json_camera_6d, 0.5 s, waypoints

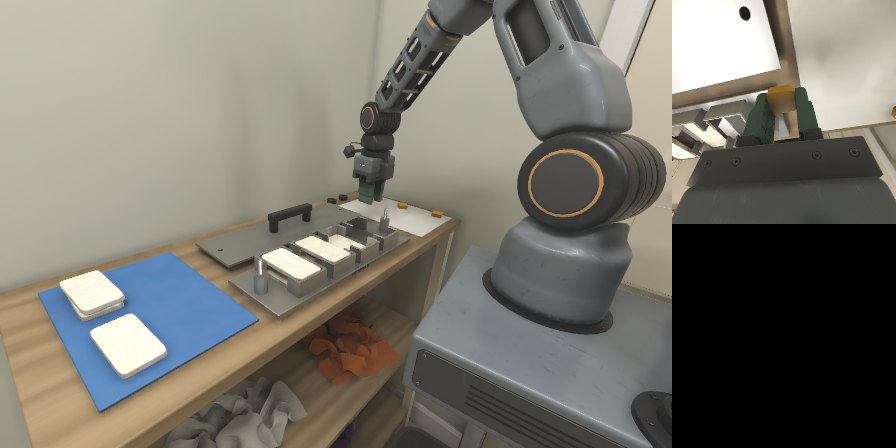R 86 -68 787, -8 91 40, 69 -24 68, 27. Base. Camera 1164, 7 -92 -38
{"arm": {"position": [0.086, -0.068, 0.787], "rotation": [-0.721, -0.325, 0.612, 0.689, -0.239, 0.685], "gripper": 0.027}, "base": [0.000, 0.000, 0.000]}

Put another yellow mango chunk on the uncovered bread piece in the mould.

{"arm": {"position": [0.038, -0.022, 0.664], "rotation": [-0.744, -0.313, 0.591, 0.664, -0.245, 0.706], "gripper": 0.026}, "base": [0.000, 0.000, 0.000]}
